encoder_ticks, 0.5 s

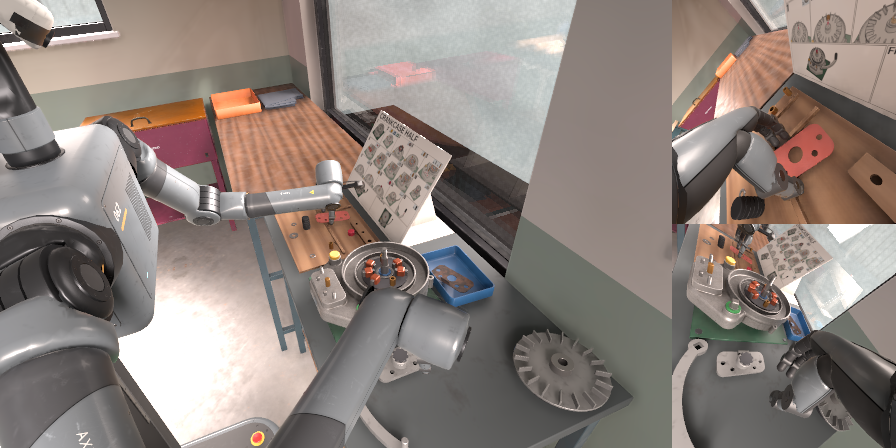R joints 17 70 -27 117 75 -54 -11, 533 -252 133, 1 -2 -100, 66 75 -1, 30, tips 17 24 123, 26 70 125, 6 70 124, -13 41 66. L joints 21 26 -17 78 -5 -99 93, 569 401 28, -8 -1 -100, -14 -99 2, 62, tips 17 -7 124, 27 -86 125, 6 -86 125, -13 -40 67. Torso joints 759. Base. Camera 286 -575 702, 24 78 -58, 93 -35 -8
2236,2843,1745,3381,2898,1435,1919,30,17,24,123,26,70,125,6,70,124,-13,41,66,2287,2342,1852,2935,1992,922,3104,62,17,-7,124,27,-86,125,6,-86,125,-13,-40,67,759,0,0,2048

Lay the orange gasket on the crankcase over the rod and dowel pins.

2236,2843,1745,3381,2898,1435,1919,30,17,23,123,25,70,125,6,70,124,-13,41,67,2287,2342,1852,2935,1993,922,3104,47,17,-13,124,27,-76,125,6,-76,125,-13,-40,67,759,0,0,2048
